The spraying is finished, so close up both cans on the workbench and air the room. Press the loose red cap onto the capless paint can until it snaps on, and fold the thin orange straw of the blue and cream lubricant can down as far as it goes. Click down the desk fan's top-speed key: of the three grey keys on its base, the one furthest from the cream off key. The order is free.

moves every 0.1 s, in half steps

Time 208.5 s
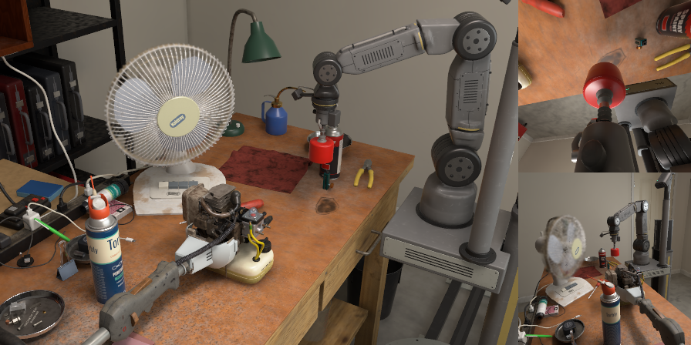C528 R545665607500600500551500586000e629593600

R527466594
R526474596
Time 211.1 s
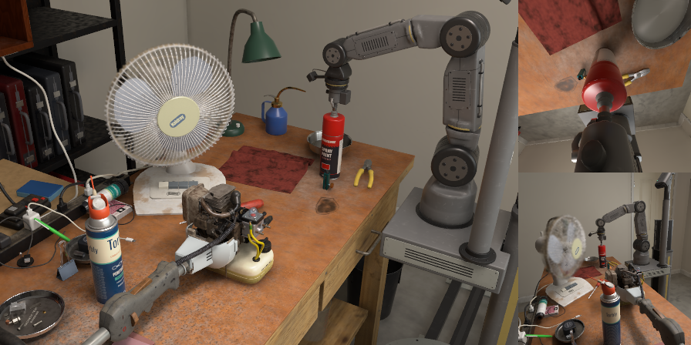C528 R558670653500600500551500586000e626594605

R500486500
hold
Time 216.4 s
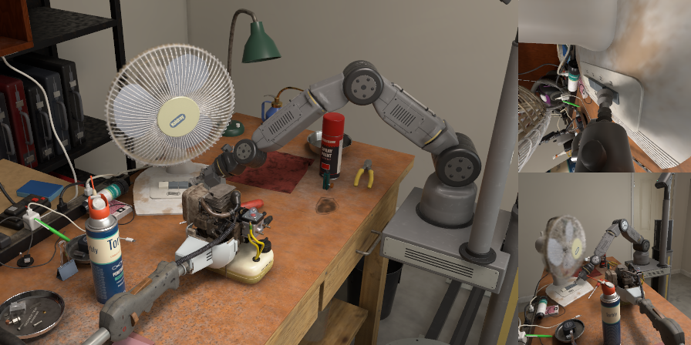C528 R456704616417553516555578530040e567627609

R539472495497494501500
R563466490496492500500
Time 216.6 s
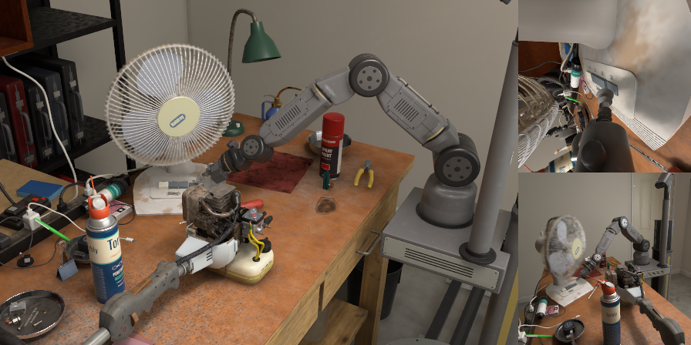C528 R461700616416553513554578530040e571623612

R579468488493492501500
R584462486495490502500
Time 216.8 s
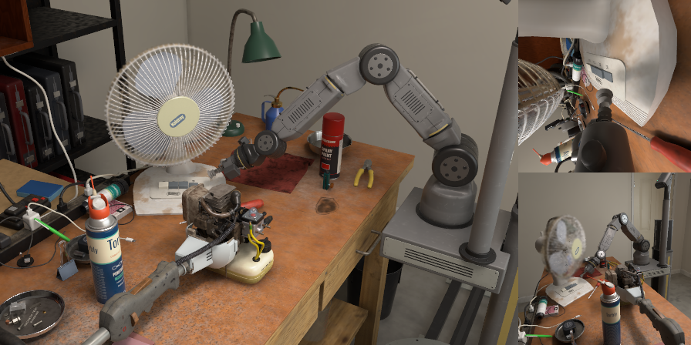C528 R471696614415552509552580530040e578617616

R582454481496490500500
R575444478494490499500
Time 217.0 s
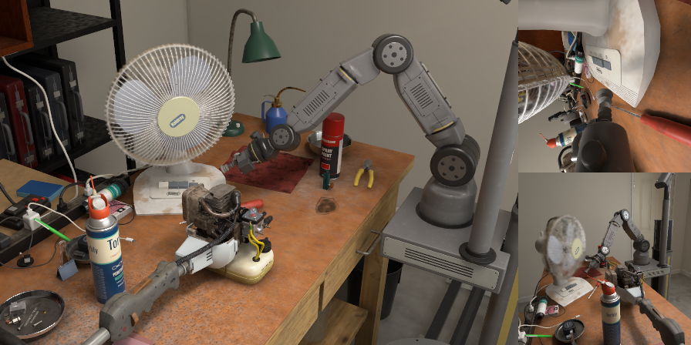C528 R480691612415552505551580531040e586610619

R566436478493490501500
R553428477493490501500
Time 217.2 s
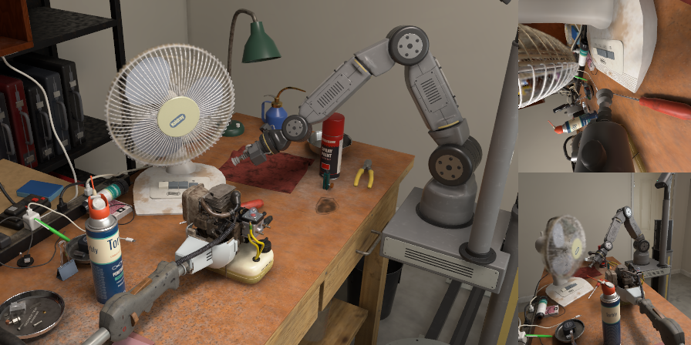C528 R487683610414552500549581531040e595605619

R541420474494490499500
R530414476494490499500
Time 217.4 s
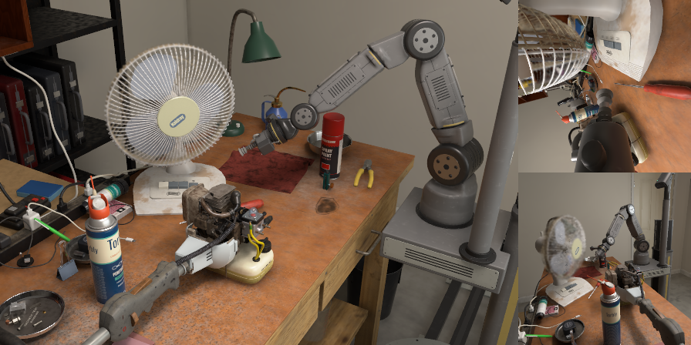C528 R491674607414552496548582531040e603601617

R521410476493490501500
R512408477493490501500
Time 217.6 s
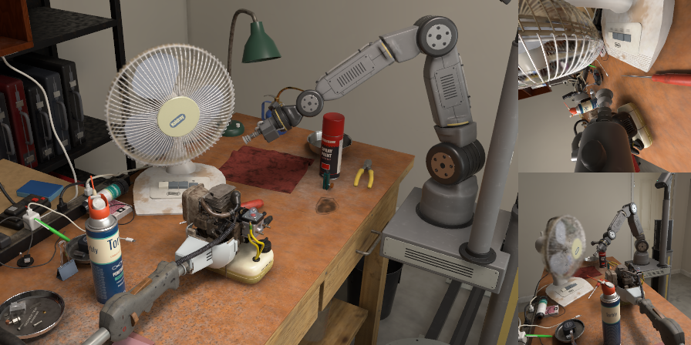C528 R493664604414551491547583530040e611598616

R507412479496490500500
R501428483496492500500
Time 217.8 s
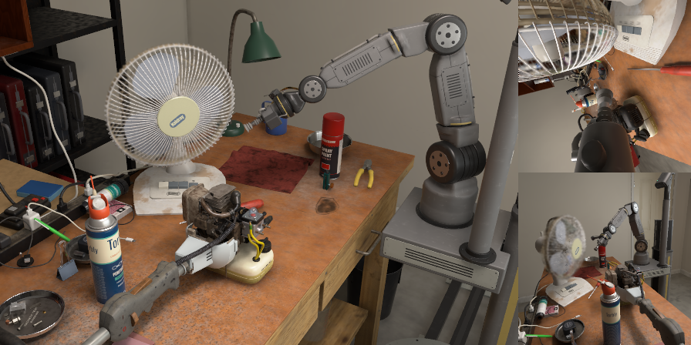C528 R494654602415551488546584530040e616597616

R499448487495494502500
R499474493497496501500
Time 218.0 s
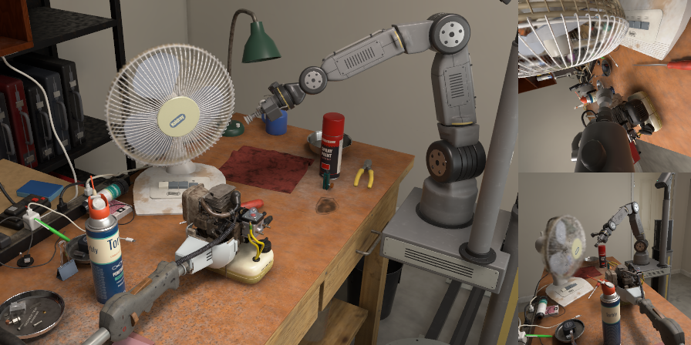C528 R494650601415550485544584530040e618596616

hold
hold
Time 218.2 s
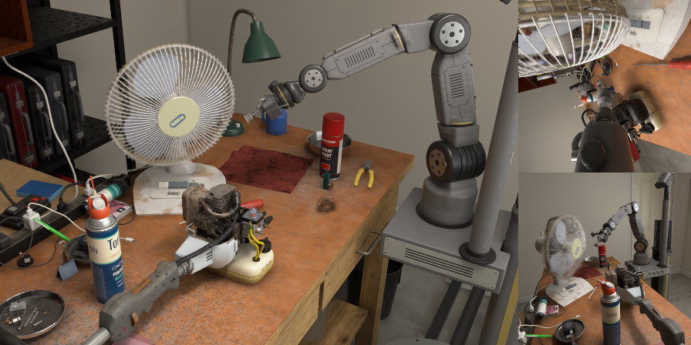C528 R493649601415550485545584530040e618596616

hold
hold
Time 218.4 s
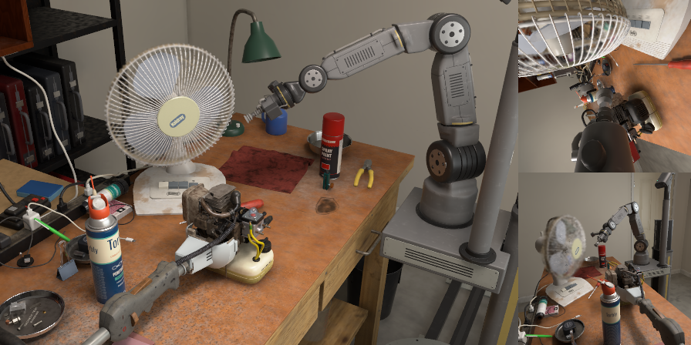C528 R493649601415550485545584530040e618596617

B500504500
B500511500
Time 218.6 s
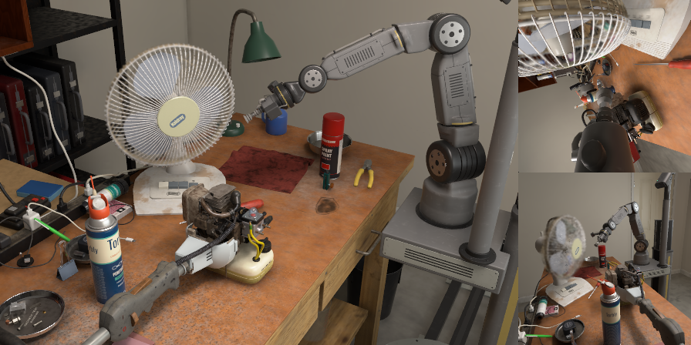C528 R493649600415550485544584530040e618596616

B500521500
B500531500
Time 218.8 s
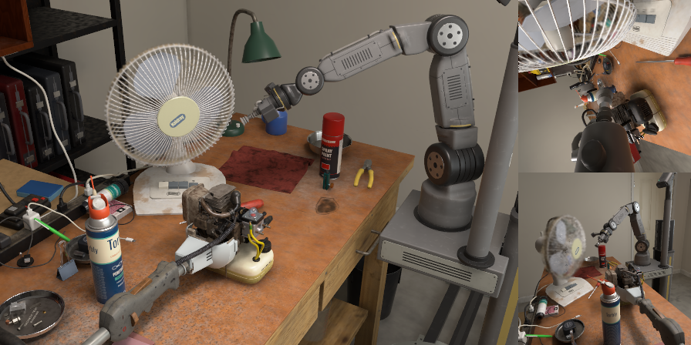C528 R490649596415550485544584530040e615596612

B500539501
B500546501
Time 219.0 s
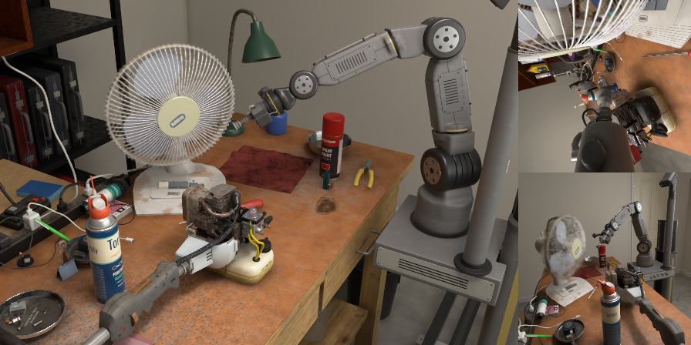C528 R485649587415550485544584530040e611596605

B501553500
B501559500
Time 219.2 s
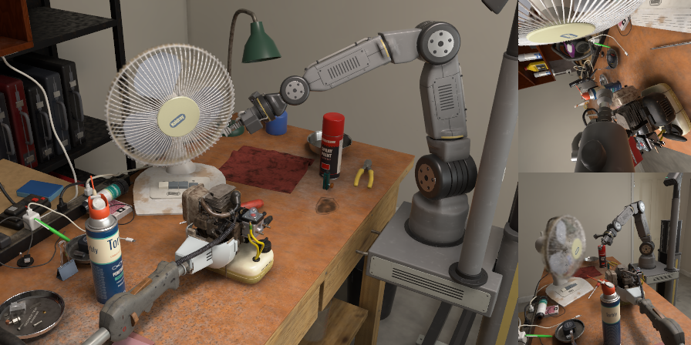C528 R479649577415550485544584530040e605596595

R498500499 B500563501
B500565501
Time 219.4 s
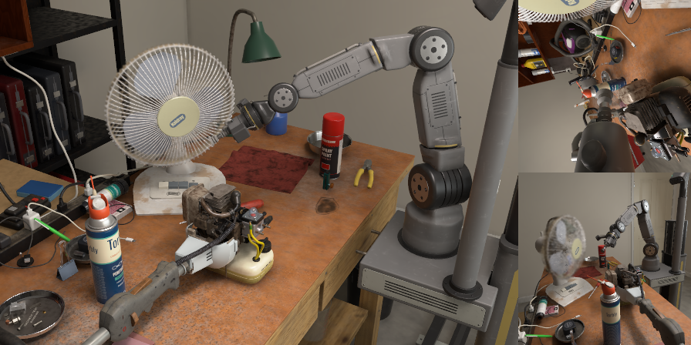C528 R472649564415550485544584530040e598596583

B500566501
B501566501
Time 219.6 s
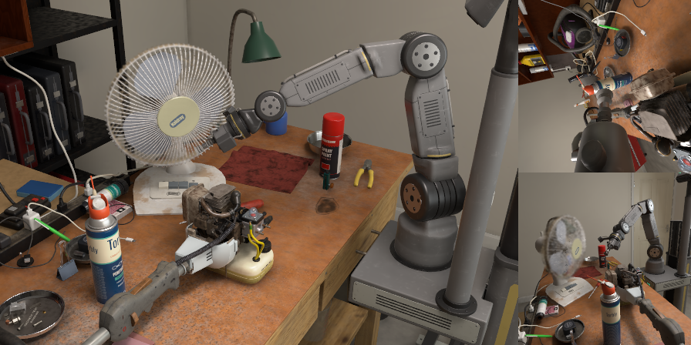C528 R464649551415550485544584530040e590596570

B501564501
B500562500
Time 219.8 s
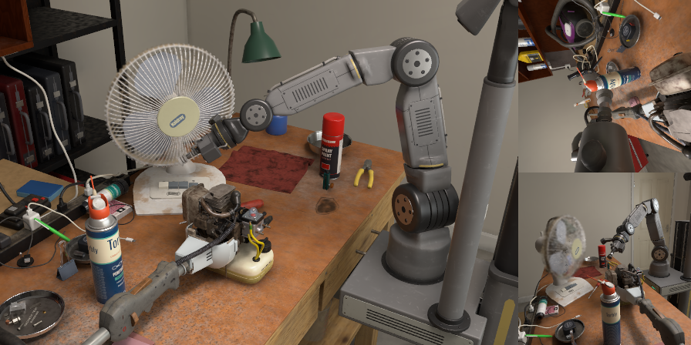C528 R456649538415550485544584530040e582596557

B500558500
B501553501
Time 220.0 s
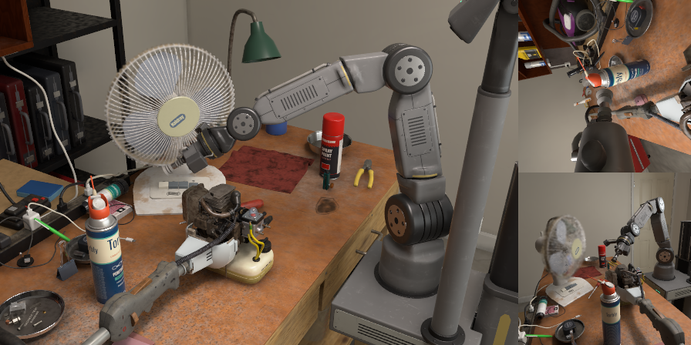C528 R450649527415550485544584530040e576596546

B501547501
B500540500
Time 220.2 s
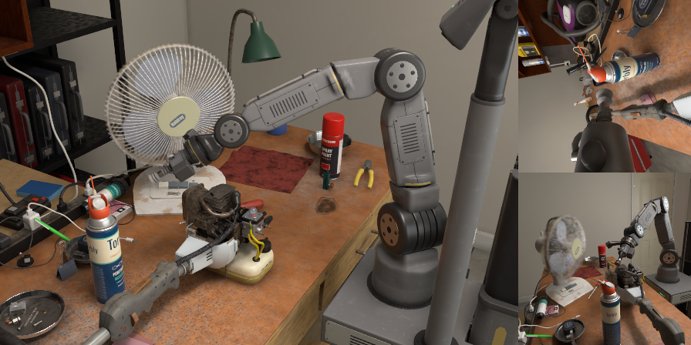C528 R444649518415550485544584530040e570596537

B500531500
B500522500
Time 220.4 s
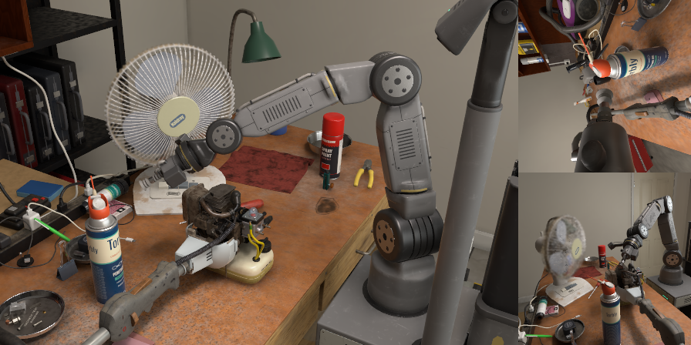C528 R441649512415550485544584530040e566596530

B500513500
hold
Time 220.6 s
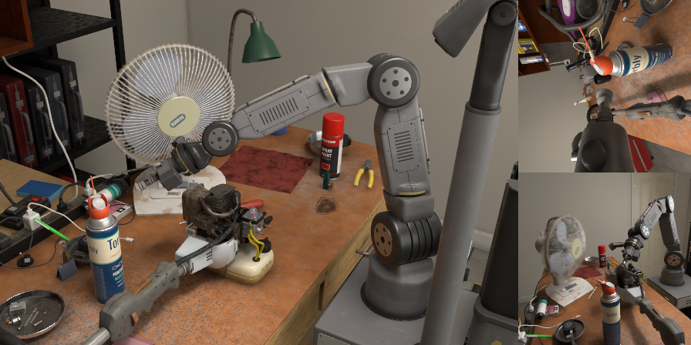C528 R440649510415550485544584530040e565596527

hold
B500500500
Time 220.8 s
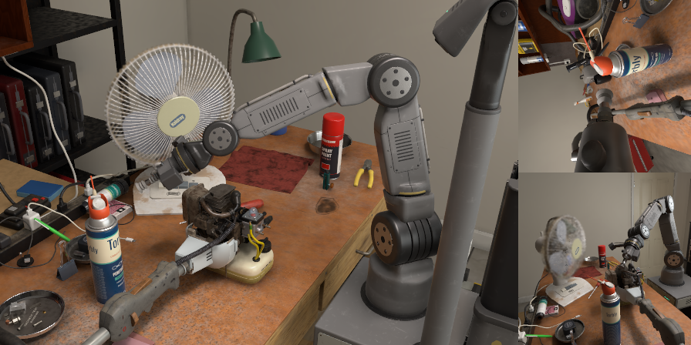C528 R440649511415550485544584530040e565596527

hold
hold
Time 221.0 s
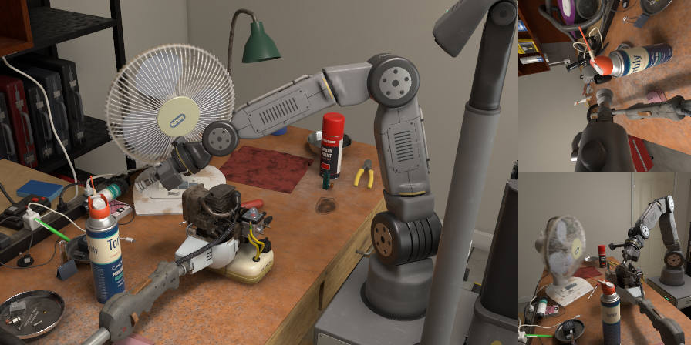C528 R440649511415550484544584530040e565596527

hold
hold
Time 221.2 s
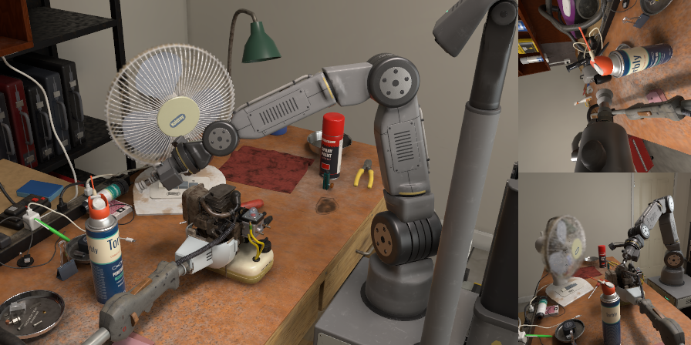C528 R440649511415550484544584530040e565596527

R478492510497494501500
R454486522493488501500
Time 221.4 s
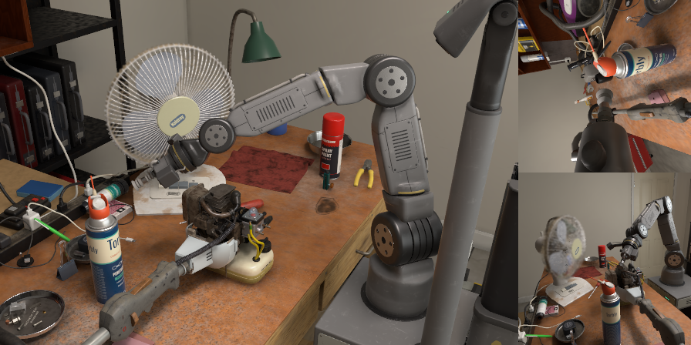C528 R437648512415549481543585530040e563597530

R433482534488484502500
R419476537488480503500
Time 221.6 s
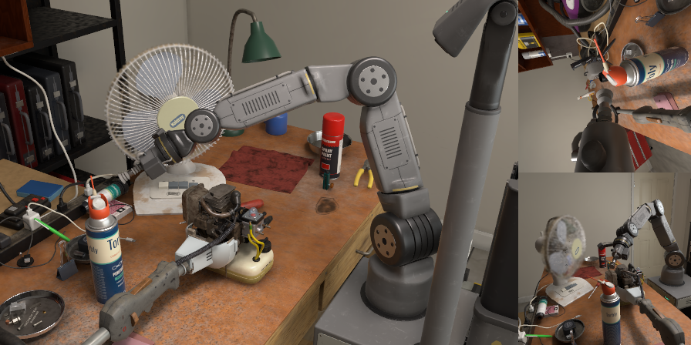C528 R429646516416548473540587529040e557601539

R412484538486478503500
R412496534486480503500
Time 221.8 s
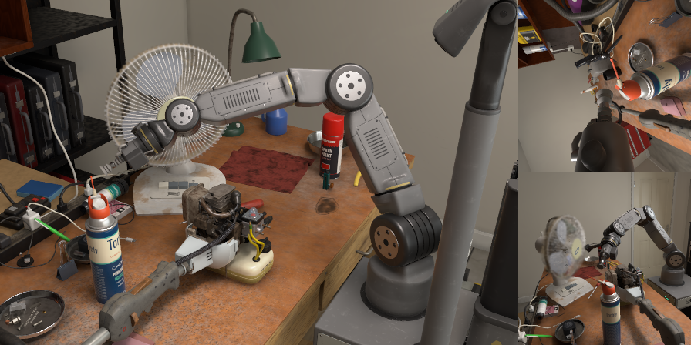C528 R419644520419546464538589528040e547609548

R425502527489484504500
R446504520492488503500
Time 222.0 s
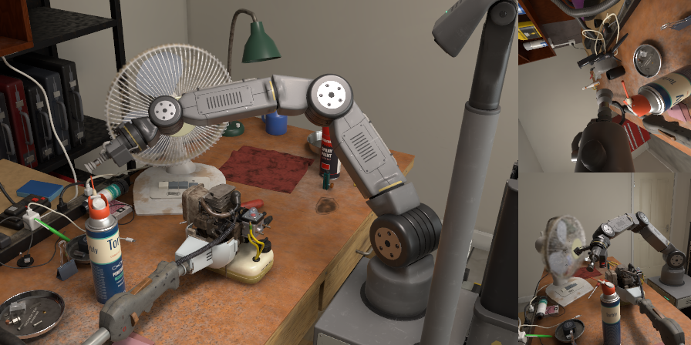C528 R411645523421543457535590527040e539618553

R472502510
hold
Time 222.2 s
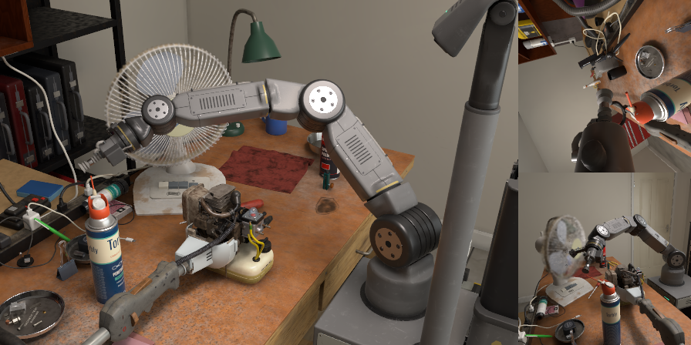C528 R409645523421543456534590526040e535621554

R500498500499500502500
hold
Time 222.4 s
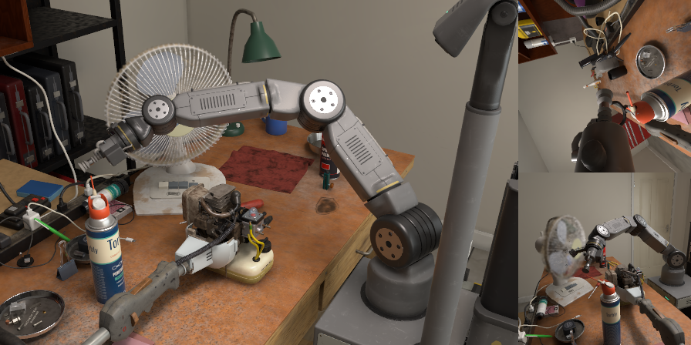C528 R409645524421542455534591526040e535622554

hold
hold
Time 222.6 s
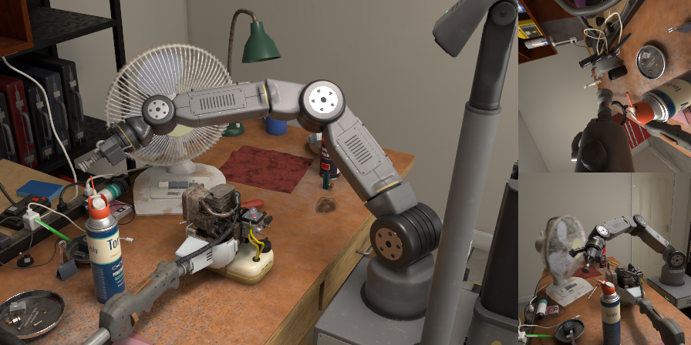C528 R409645524421542455534591526040e535622554

hold
hold
